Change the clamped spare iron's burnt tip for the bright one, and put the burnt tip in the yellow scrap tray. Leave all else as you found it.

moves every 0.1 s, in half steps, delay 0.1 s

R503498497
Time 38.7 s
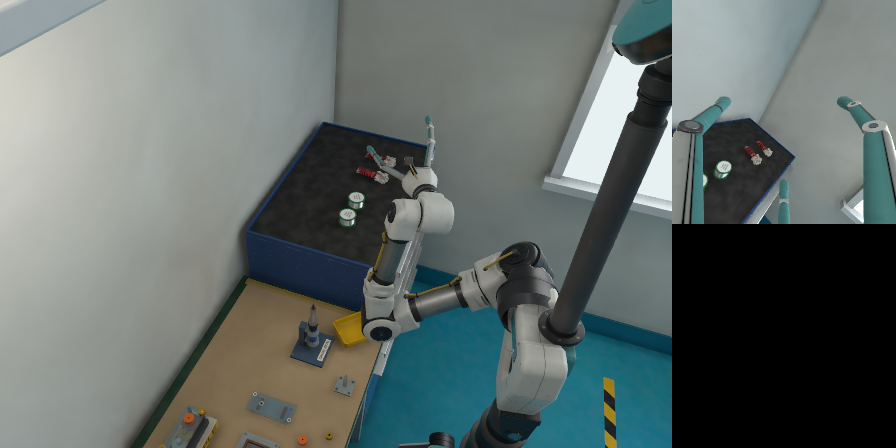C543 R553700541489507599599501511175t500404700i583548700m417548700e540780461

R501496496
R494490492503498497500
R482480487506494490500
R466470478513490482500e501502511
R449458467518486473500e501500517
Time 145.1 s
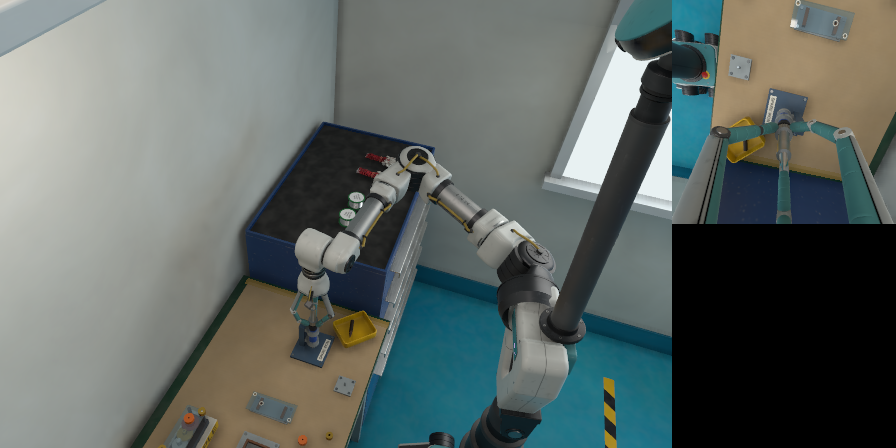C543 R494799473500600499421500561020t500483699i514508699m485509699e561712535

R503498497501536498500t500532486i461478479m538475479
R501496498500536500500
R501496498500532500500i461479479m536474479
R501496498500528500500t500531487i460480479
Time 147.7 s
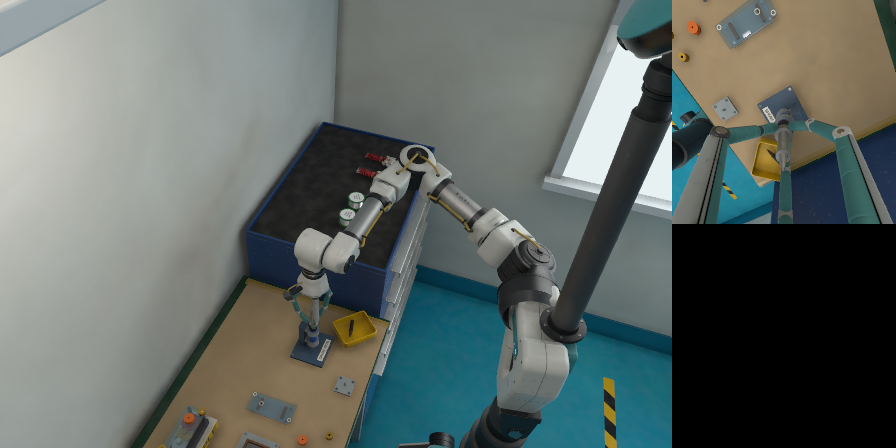C543 R494799473500600499482501598019t500484699i514505699m487511699e561711535

R504496498500520500500t501531488i456492480m530461478
R504496498501522498500
R504496498501524498500t501531488i455494480m529459478
R505496497502522501500t501524491i467490486m527471484
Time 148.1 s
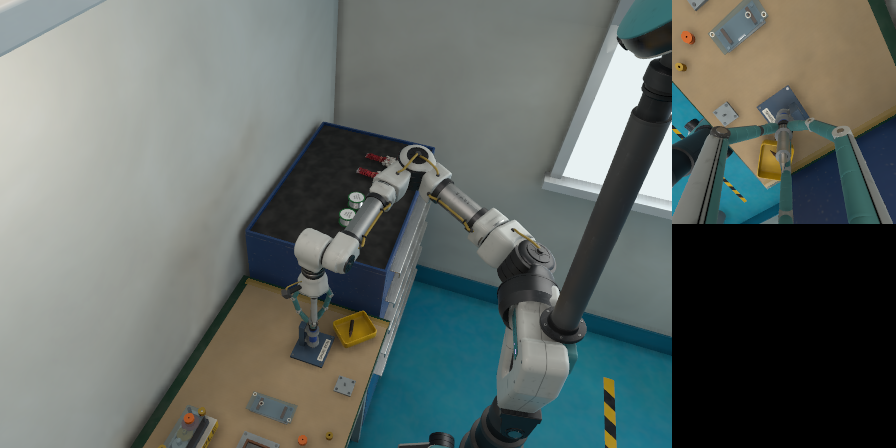C543 R494799473500600500494500600019t500484699i514504699m487512699e561711535

R505496497502516501500t500508498i488499497m508489497
Rt500499500i500501500m499499500
Rt500499500i500503500m497499500
Rt500498500i500503500m496499500
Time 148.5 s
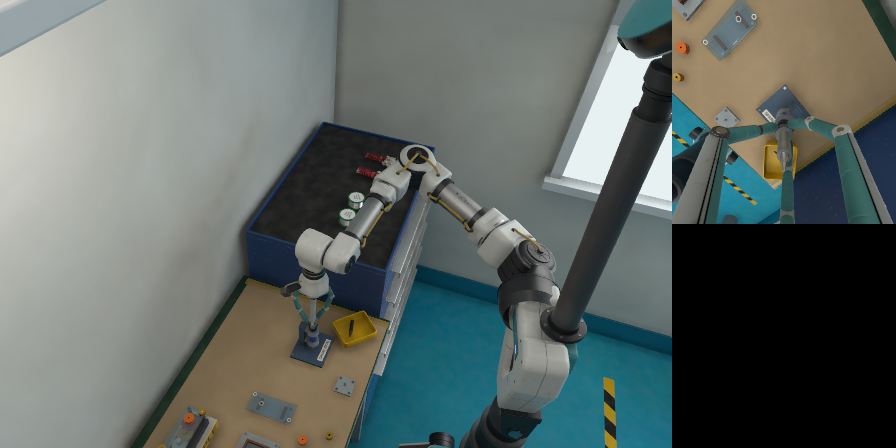C543 R494799473500600500500500600024t500482699i518503699m487514700e561711535

R501496498500502500500t500498500i500503500m497499500
Rt500494500i503505500m495501500
R501498498t500494500i505507500m494501500
Ri504506500m495500500
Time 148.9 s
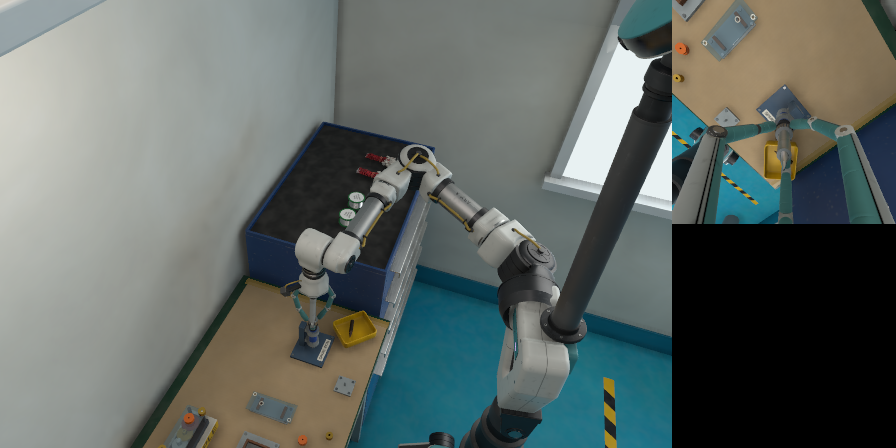C543 R494799473500600500501500600033t500477699i521509699m481514700e561711535

Rt500498500m497499500
Ri500501500
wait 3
R503486497
R503474497
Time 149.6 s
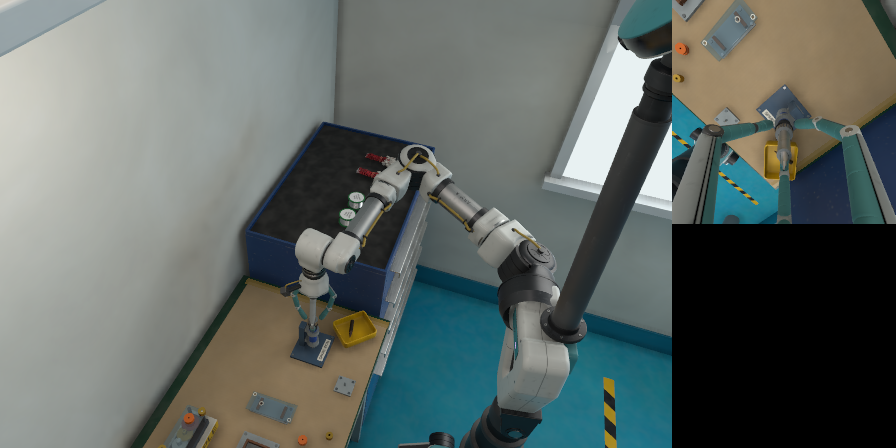C543 R494799473500600500501500600038t500475699i522512700m478513700e561711535

R503450497e508474499
R501432498t500497500i502502500m497501500
R501418498t500491500i507505500m492504500
R503410497500498503500t500489500i509506500m491505500
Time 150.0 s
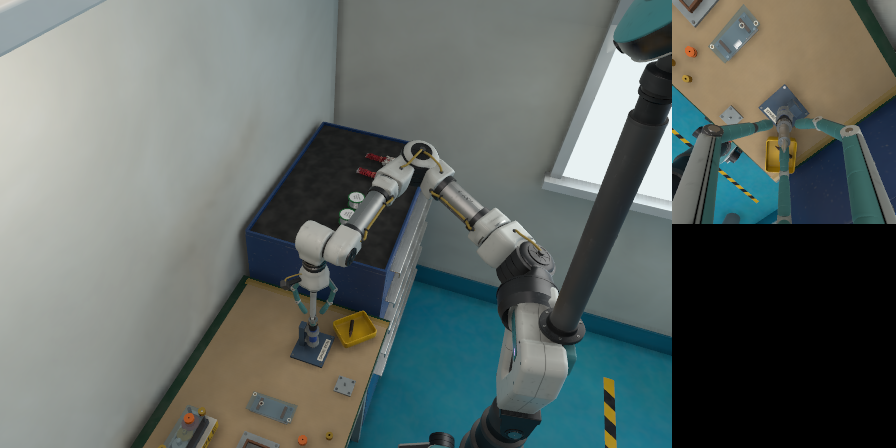C543 R494789473499600500501500600044t500471699i525514700m475514700e562706535

R505412497502490513500m493504500
R508414497503482524500t500497500
R514420496505478531500
R518424497507476535500e558480534
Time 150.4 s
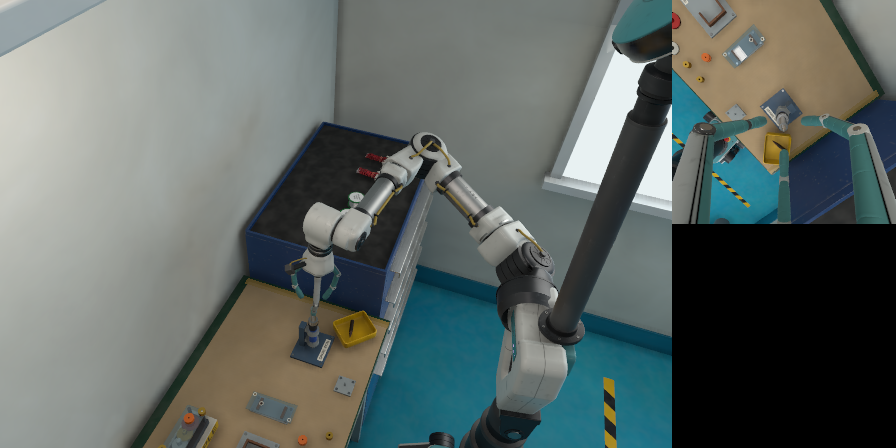C543 R495774473488599501493498600060t500464699i532518700m469518700e568701537

R521428497510474535500e556480530
R525432495510474535500
R529438494509478532500
R531444495509482526500
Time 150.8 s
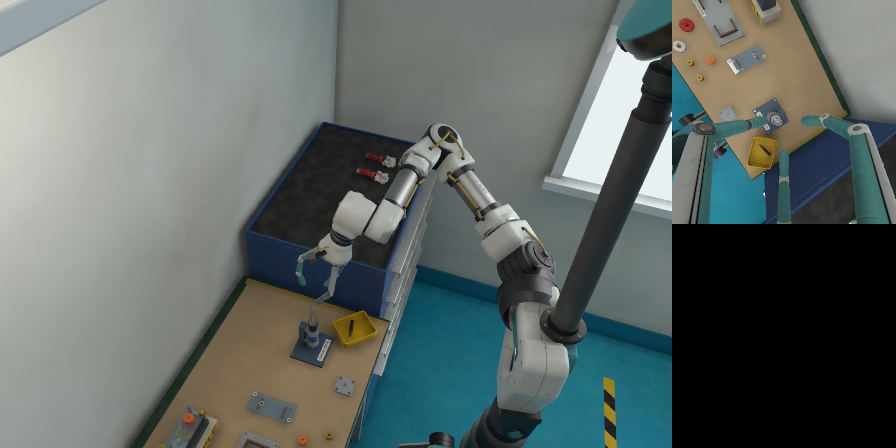C543 R497762473467594503479490597060t500464699i532518700m469518700e578698542

R531458495506488518500
R528472495505492510500
R520486496
hold
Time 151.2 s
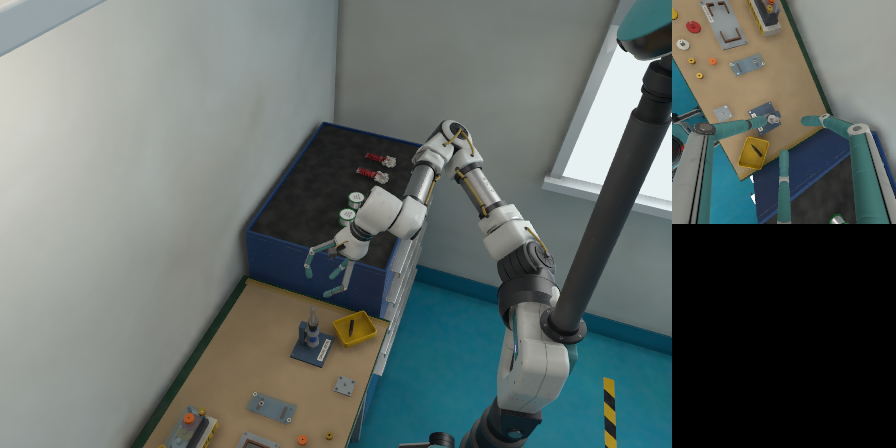C543 R501756473459591503474485595060t500464699i532518700m469518700e583697545

hold
hold
hold
hold
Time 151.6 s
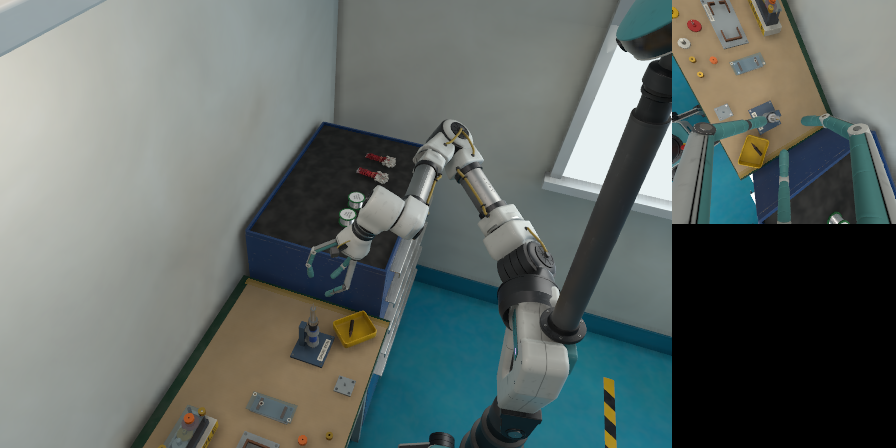C543 R502756473459591504474485595060t500464699i532518700m469518700e583697545

hold
hold
hold
hold
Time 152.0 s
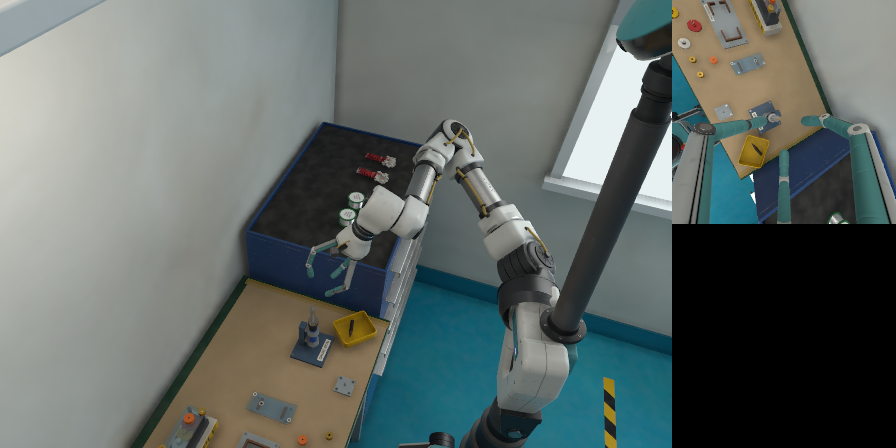C543 R502756473459591504474485595060t500464699i532518700m469518700e583697545

done
